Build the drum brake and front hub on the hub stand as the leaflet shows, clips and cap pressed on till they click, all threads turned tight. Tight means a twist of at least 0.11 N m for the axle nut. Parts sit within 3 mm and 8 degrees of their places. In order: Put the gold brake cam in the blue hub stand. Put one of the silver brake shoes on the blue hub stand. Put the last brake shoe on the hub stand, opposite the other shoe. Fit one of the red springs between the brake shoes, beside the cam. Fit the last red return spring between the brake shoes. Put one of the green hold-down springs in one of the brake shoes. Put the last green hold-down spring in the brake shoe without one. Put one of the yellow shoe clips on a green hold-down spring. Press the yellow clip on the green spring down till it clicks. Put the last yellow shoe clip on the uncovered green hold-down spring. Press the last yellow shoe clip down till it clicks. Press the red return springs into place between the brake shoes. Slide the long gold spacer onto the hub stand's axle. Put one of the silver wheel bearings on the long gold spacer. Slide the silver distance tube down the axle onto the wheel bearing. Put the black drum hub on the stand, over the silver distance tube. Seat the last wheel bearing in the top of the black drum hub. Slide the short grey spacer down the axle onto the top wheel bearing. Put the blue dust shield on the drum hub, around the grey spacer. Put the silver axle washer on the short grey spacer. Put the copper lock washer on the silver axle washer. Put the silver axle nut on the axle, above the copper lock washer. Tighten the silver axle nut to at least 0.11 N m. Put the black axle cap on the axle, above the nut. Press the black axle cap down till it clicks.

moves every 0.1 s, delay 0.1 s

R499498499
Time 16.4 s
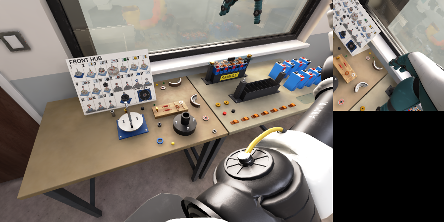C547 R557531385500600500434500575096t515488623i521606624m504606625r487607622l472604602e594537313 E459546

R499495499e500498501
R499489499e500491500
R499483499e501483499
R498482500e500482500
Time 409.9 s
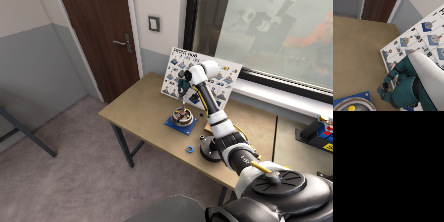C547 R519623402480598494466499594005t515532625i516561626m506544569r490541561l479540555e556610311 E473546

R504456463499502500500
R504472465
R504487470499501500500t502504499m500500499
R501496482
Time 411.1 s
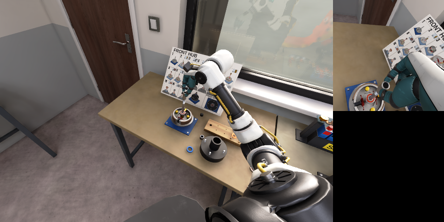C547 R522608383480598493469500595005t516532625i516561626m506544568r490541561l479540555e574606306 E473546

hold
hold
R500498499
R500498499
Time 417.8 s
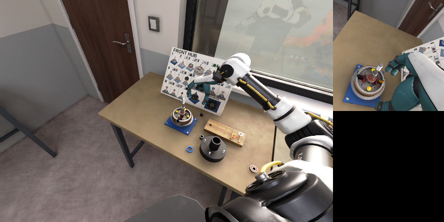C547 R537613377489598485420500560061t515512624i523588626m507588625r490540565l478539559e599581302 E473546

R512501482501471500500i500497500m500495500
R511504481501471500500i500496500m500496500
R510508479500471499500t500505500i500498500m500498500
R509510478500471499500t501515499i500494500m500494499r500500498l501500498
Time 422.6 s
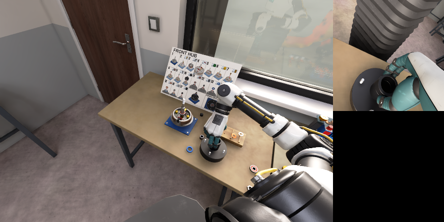C547 R555642339511599492439500420039t515518625i524572626m506573625r490540560l479540554e598591295 E473546

Rt500495500i500505500m500505500l500500501
Rt500489500i500513500m500512500r500500502l500500502
Rt500492500i500510500m500509500r500500502l500499503
Rt500497500i500505500m500505500r500500502
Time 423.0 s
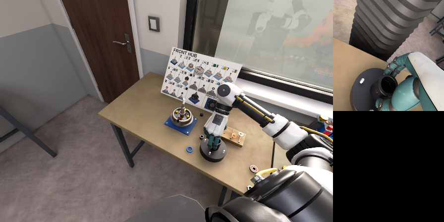C547 R555642339511599492440500420056t515511625i524582626m506581625r490540562l479540555e598591295 E473546

Rr500500502l500499502
Rr500500502l500500502
hold
Rr500500502l500500502
hold
R499497500
R499492500
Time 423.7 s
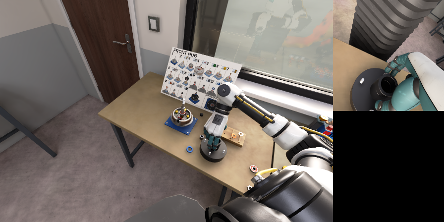C547 R555642339511599492440500420059t515510625i524584626m506584625r491540566l479539560e598591295 E473546

R499486500
R499483499
R498483500i500501500
R494486504t500506499i500498499m500496499r500501499l500500499
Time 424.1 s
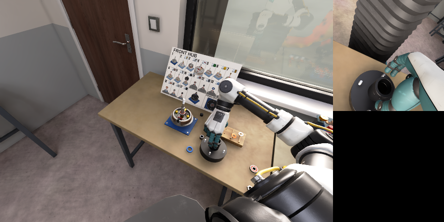C547 R555636339511599492440500420059t515510625i524584626m506584625r491540566l479539560e600586296 E473546

R491489507t500502500m500498500r500501500l501500500
R492493505t501509499i500496499m500495499r500501499l500500499
Rt500498500i500500501m500501500r500500501l501500500
Ri500501500l500500501
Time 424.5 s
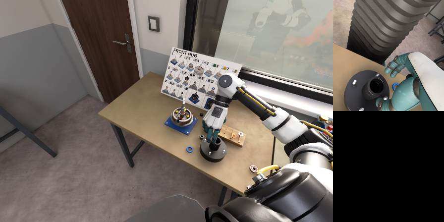C547 R553633341511599492440500420049t515516624i524581625m506580625r491541565l479539559e597589298 E473546

Ri500501500l500500501
hold
hold
R504503496
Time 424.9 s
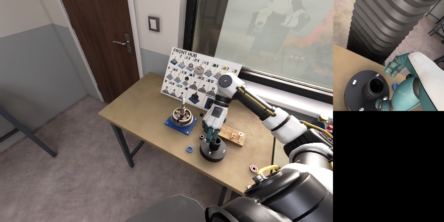C547 R553633341511599492439500420055t515512624i524582625m506582625r491540566l479539560e597589298 E473546

R507507492
R506509493
R502509496
R500509499
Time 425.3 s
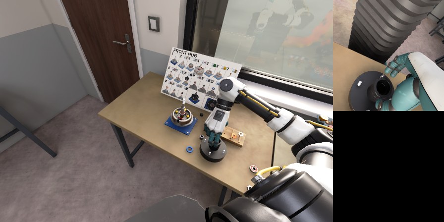C547 R555637339511599492440500420055t515512624i524582625m506582625r491540566l479539560e600586297 E473546

R499508500
R499508500
R499507499
R499504499
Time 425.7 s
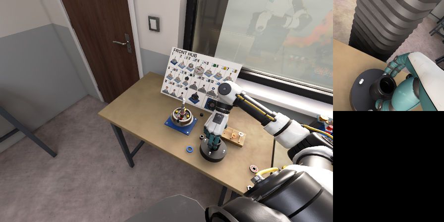C547 R555641339511599492439500420055t515512624i524582625m506582625r491540566l479539560e599590295 E473546

R499501499
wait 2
Rt500506500i500495500m500496500
hold
Ri500495500m500496500
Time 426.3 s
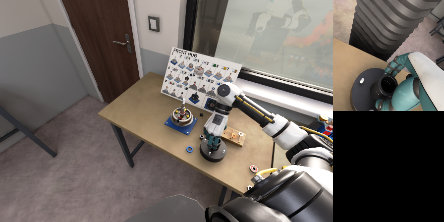C547 R555642339511599492439500420053t515513624i524581625m506581625r491540566l479539560e598591295 E473546

Rt500504500i500495500m500496500
Rt500504500i500495500m500496500
Ri500495500m500496500
Rt500498500i500495500m500496500
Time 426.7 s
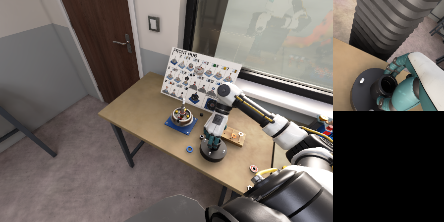C547 R555642339511599492440500420041t515518624i524573625m506575625r491540566l479539560e598591295 E473546

Rt500498500i500501500m500496500
Rt500502500i500499500m500501500
Rt501513498i499494499m500496499r499500498l500500498
Rt502524495i499488498m500491497r499500497l501500497
Rt503529492i498485496m499487496
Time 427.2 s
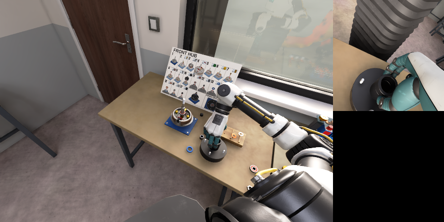C547 R555642339511599492439500420038t515519624i524572625m506573625r490540565l479539559e598591295 E473546

Rr500500497l501501497
Rt502529492i498484496m499486496r500500497
Rl500500498
Rr500500497l500500498
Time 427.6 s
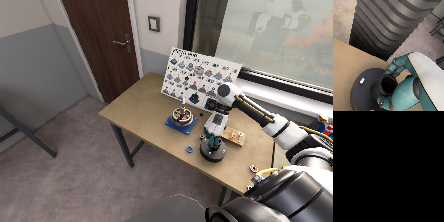C547 R555642339511599492440500420037t515520624i524571625m506572625r490540561l479540555e598591295 E473546

hold
R499493500r500501497l500501498
R499483500
R499475500r500501498l500501498
R499472499
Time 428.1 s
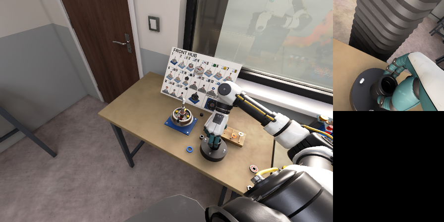C547 R555640339511599492440500420037t514520624i524571625m506571625r490541558l478540553e599589295 E473546

R499478499
R499487499r500501499l500501499
hold
hold
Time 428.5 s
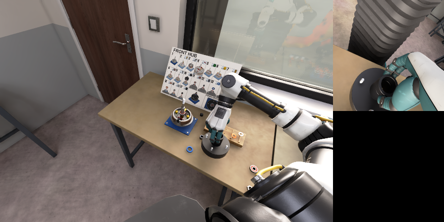C547 R555632339511599492440500420037t514520624i524571625m506571625r490541557l478541552e602581297 E473546

Rr500501499
R495494504500505500500
R490488512500512500500
R485480519500520500500
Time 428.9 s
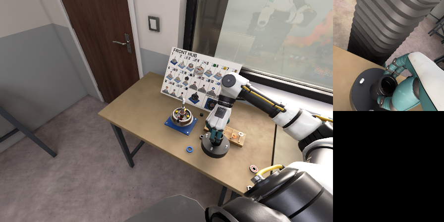C547 R555631339511599491438500422037t514520624i524571625m506572625r490543556l478542551e601581297 E473546

R481472524500525500500
R480466526500527499500
R478462527500527500500
R478459527500527500500
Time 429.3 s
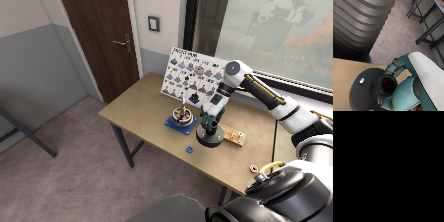C547 R548622349508599488415500447037t514520624i524571625m506571625r490543556l478542551e599581301 E473546

R478458527501527500500
R478460526501527500500
R478462526500528500500
R478465527500528500500
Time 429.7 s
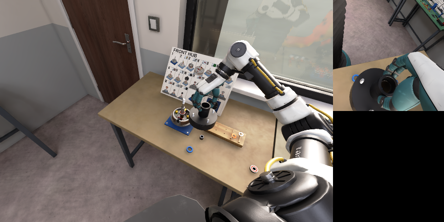C547 R539606361502599486401500483036t514520624i524571625m506572625r490543556l478542551e594582307 E473546

R476470529501528500500
R475478530501527500500
R474487530500527500500
R477496527500525500500
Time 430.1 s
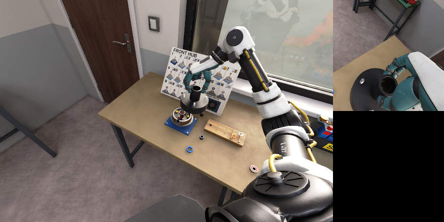C547 R528594375496599486404500528036t514520624i524571625m506571625r490543556l478542551e578589316 E473546

R481504522501520499500
R488505514501512499500
R494502505
R499499500501501500500
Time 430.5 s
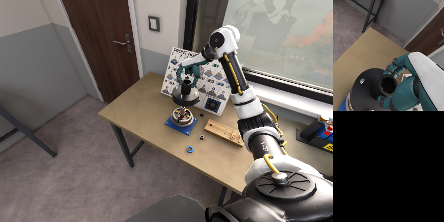C547 R521595383493599487413500550036t514520624i524571625m506572625r490543556l478542551e570594318 E473546

hold
hold
R500504498
R499511498500501499500
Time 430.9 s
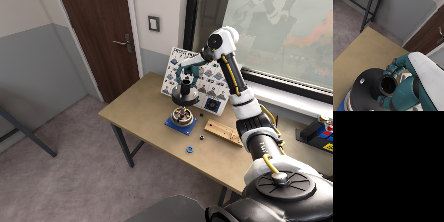C547 R521596384493599488414500551036t514520624i524571625m506571625r490543556l478542551e570595318 E473546

R500519498
R500524498
R500527498
R499527498
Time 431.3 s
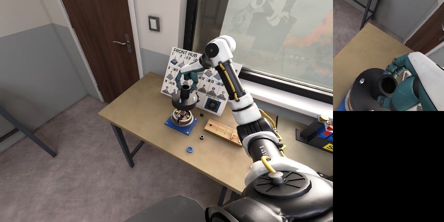C547 R521606383493599488414501552036t514520624i524571625m506571625r490543556l478542551e571599314 E473546

R499527498
R499526498
R500523499
R500518499
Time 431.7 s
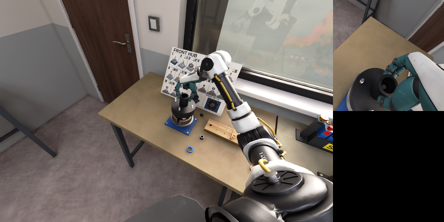C547 R521617383493599488414501552036t514520624i524571625m506571625r490543556l478542551e571603311 E473546

R500509498
R499501498
hold
hold
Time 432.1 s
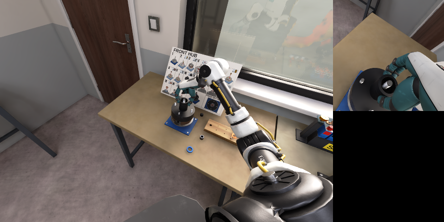C547 R521623383493599488414501552036t514520624i524571625m506571625r490543556l478542551e571605309 E473546

hold
hold
R500496498
hold
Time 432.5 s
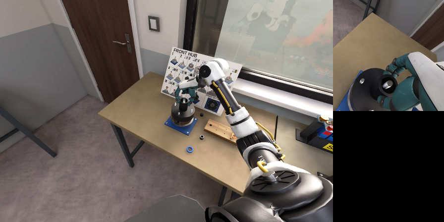C547 R521623383493599488414501552037t514520624i524571625m506571625r490543556l478542551e571605309 E473546

hold
hold
R499501499
R499505499
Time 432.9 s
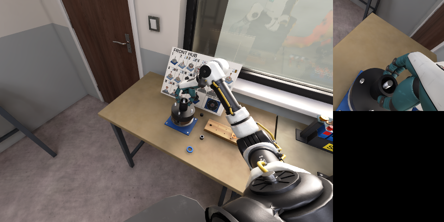C547 R521623383493599488414501552037t514520624i524571625m506571625r490543556l478542551e571605309 E473546

R500508498
R500507498
R500504499
R499500499
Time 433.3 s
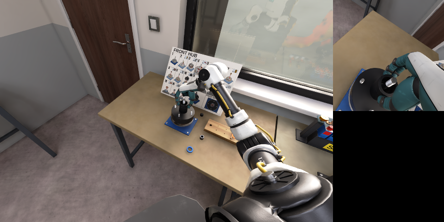C547 R521627383493599488414501552037t514520624i524571625m506571625r490543556l478542551e571606308 E473546

R499499499
hold
R499498498
hold
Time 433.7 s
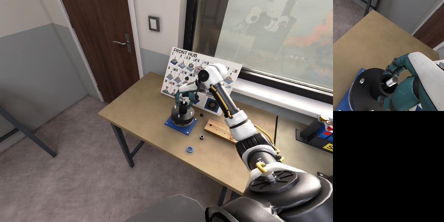C547 R521628383493599488414501552037t514520624i524571625m506571625r490543556l478542551e571607307 E473546

hold
R500498498
hold
Rt504529492m501487495
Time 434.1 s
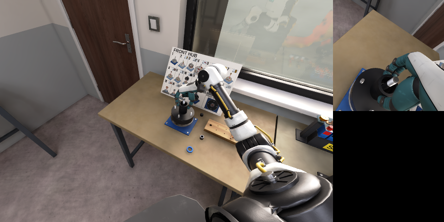C547 R521628383493599488414500552036t514520624i524571625m506571625r490543556l478542551e571607307 E473546

R500498499
R500499500
R500500499
R499502498
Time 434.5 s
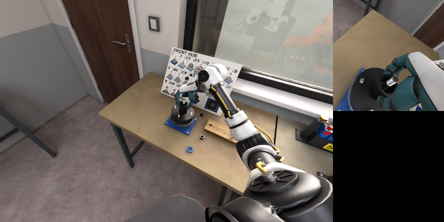C547 R521629384493599488414500552037t515520624i524571625m507571625r490543556l478542551e571607307 E473546

hold
R499502498500500500500
hold
hold
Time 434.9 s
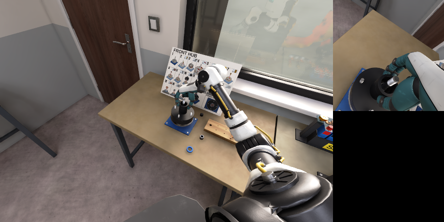C547 R521629384493599488414500552036t515519624i524571625m507571625r490543556l478542551e571607308 E473546

R499501499
R499500499
R499499499
hold
R499498499
hold
R499498498
hold
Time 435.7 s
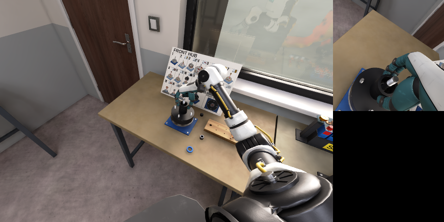C547 R521629383493599488414500552036t515519624i524571625m507571625r490543556l478542551e571607307 E473546

R500498498
hold
R500499499
R499499499
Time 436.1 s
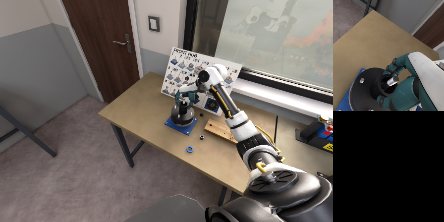C547 R521629383493599488414500552037t515519624i524571625m507571625r490543556l478542551e571607307 E473546

R499500499
R499502499
hold
hold
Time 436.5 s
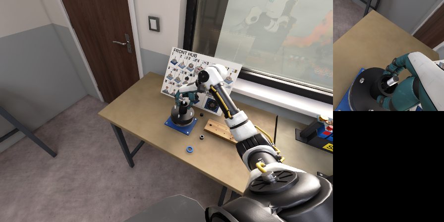C547 R521629384493599488414500552036t515519624i524571625m507571624r490543556l478542551e571607308 E473546

R499501499
R499500499
R499499499
hold
R499498499
hold
R499498499
R498498499
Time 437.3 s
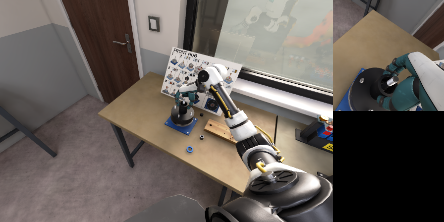C547 R521629383493599488414500552036t515519624i524571625m507571624r490543556l478542551e571607307 E473546

R498498498
R499498497
hold
R501496498
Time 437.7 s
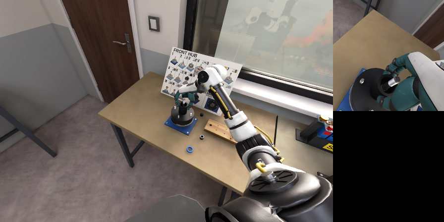C547 R521629383493599488414500552037t515519624i524571625m507571625r490543556l478542551e571607307 E473546

R501495499
hold
R500496500
hold
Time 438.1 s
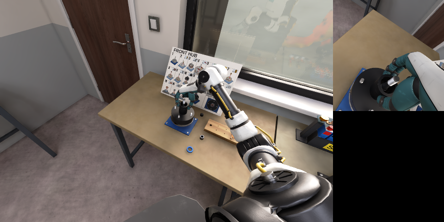C547 R521629383493599488414500552037t515519624i524571625m507571625r490543556l478542551e571607307 E473546

hold
R499498499
R499499498
R499500498
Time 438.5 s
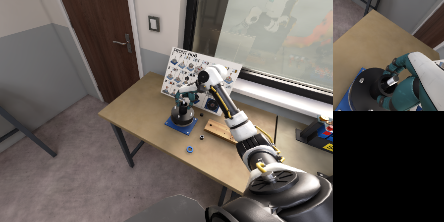C547 R521629383493599488414500552037t515519624i524571625m507571625r490543556l478542551e571607307 E473546

hold
hold
hold
R499498498t502523494i498489497m499491497
Rt501508499i499496499m500497499
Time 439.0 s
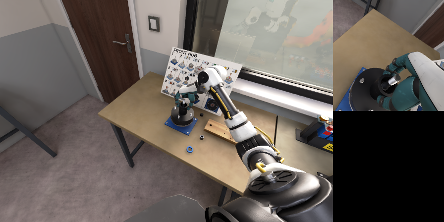C547 R521630383493599488414500552037t515519624i524571625m507571625r490543556l478542551e571607307 E473546

Rt500499500i500501500m500501500
R500497499t500497500i500503500m501503500
Rt500495500i500505500m500505500
Rt500492500i500510500m500510500r500500503l501498502
